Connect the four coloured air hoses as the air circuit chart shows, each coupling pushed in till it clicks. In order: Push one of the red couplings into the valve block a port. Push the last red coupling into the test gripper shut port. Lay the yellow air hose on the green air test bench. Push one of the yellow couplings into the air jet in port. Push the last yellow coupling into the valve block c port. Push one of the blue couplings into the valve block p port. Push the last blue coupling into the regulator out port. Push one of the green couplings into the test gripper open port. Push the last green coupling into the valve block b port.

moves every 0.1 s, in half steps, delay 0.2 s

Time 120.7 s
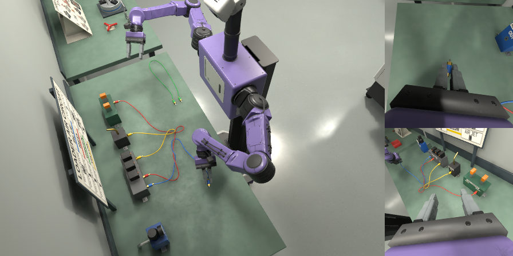C558 R409746517487559421401501516056e488734601 L499798360507571430400501490012e544719345

L445502424498554502500
L445502424500554502500
L445502424500554502500
L445500424500554502500
L447502427500554502500
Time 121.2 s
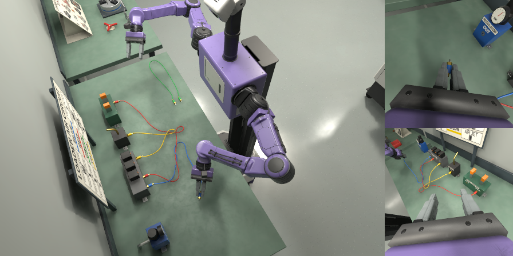C558 R409746517487559421401501516056e488734601 L488799345483571431403501525012e563725345

L447500427500554502500
L447502427500554502500
L446504429500554502500
L446508431500554502500
L443514432500554502500
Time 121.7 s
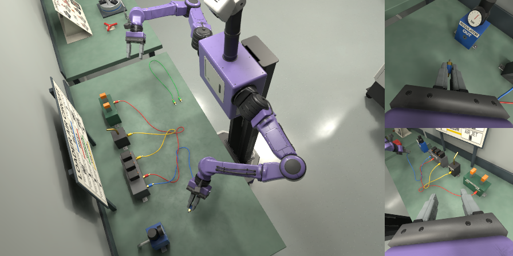C558 R410746517487559421401501516056e488734601 L478799331460571442418501557012e579737350

L442520436500554502500
L441530444500554502500
L441538452500552502500
L447542464500542502500
L455540472500530502500
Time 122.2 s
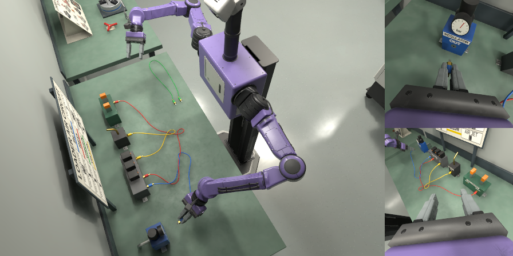C558 R410746517487559421401501517056e488734601 L467803319442571460444501583012e578736350

L471530483
L483518492502508500500
hold
hold
hold
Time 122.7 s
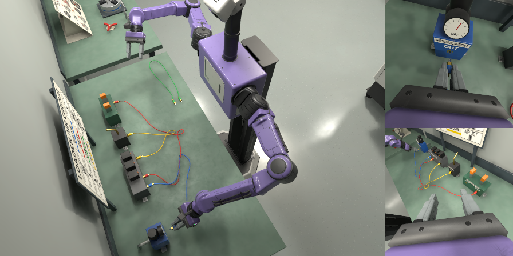C558 R409746517487559421401501517056e488734601 L460809315436570470458500591012e566727346

hold
L492502490
L485504484
L479504483
L478504487
L479500491
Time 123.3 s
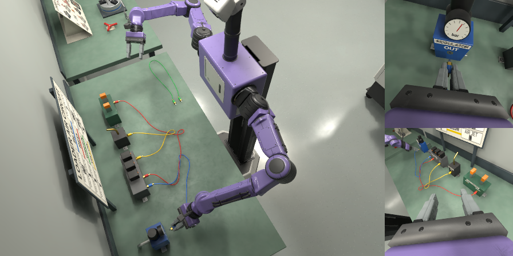C558 R410746517487559421401501516056e488734601 L459809314435570471458500591012e564726345

L481500492
L481498492
L481500492
L479500491
L476500489
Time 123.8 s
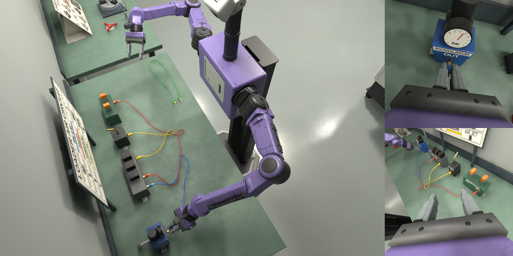C558 R410746517487559421401501516056e488734601 L455810312436571471458500591012e558724345

L474498488
L472498486
hold
R494502499 L478496489
L487496493
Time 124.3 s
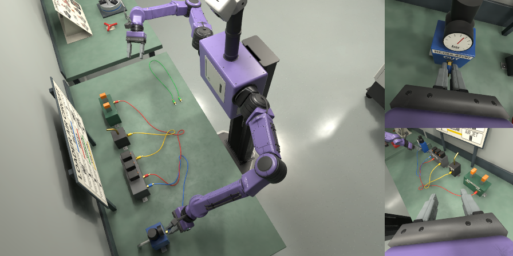C558 R410746517487559420401500516056e487734601 L453810311437572471458500591012e553722345

L495496497
L500498500
L503498503
R497502497 L505498503
hold
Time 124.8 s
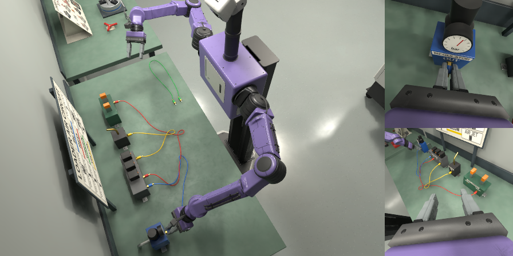C558 R410746517487559421401501517056e488734601 L453810311436571471458500591012e554722345

R500500500 L503498503
L503498503
R502500500
hold
R508508500500496500500 L502498500
R518522500502492500500 L498498500
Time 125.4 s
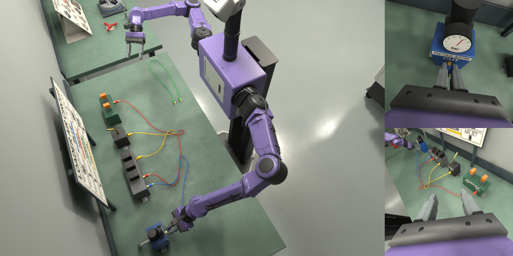C558 R409746517487559421401501517056e488734601 L453810311435570470458500591012e556723345

R535546498504484501500 L497500497500500500514
R550570497506478501500 L496500499
R562590495506472501503 L500490500
R573604494508466502500 L509474504
R581612493508462502495 L521448509
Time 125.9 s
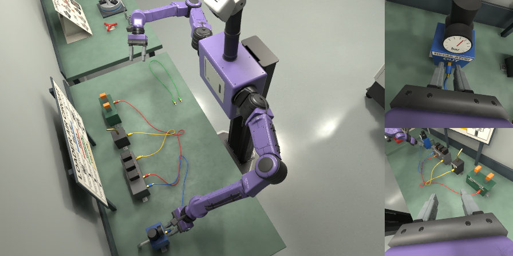C558 R413751516492561421401500510056e489734601 L453810311435570471458500591026e555723345

R585618494508462502500 L531426517500502500500
R585618494508462502500 L535410526500510500500e608544520
R583616496508462502500e504488501 L534406542502524502504e626614530
R581616493510462502500 L533408556501538504506e620656543
R579616493510462502500 L532410567503548507500
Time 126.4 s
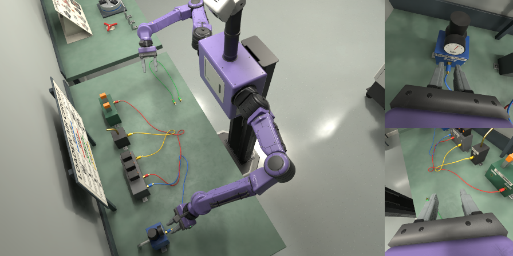C558 R428773515509564424401499487053e494735601 L456800312435570470459501591026e565723346

R574618490510462502503 L536408569502550509504
R564614490508464500500 L540408570500550508500
R550602487508468500500 L541410575500550508505
R534584487506474501495 L540412577500550508500
R521560488506482501500 L542414577500550508504
